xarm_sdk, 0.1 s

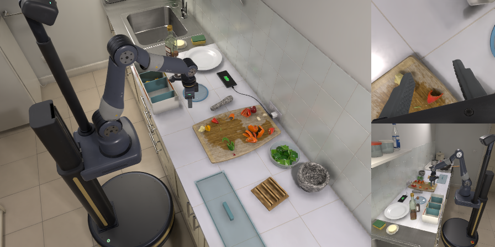R 482 51 150, 1 1 -100, 32 95 1, 55. Base. Camera 118 -925 1226, 21 60 -77, 93 -37 -4
arm.set_servo_cartesian([481.8, 51.1, 150.4, 179.3, 0.4, 161.1])
arm.set_gripper_position(425)
base.move(0.0, 0.0, 0.0)

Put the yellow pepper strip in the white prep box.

arm.set_servo_cartesian([498.9, -7.2, 148.1, 179.8, 0.5, 157.9])
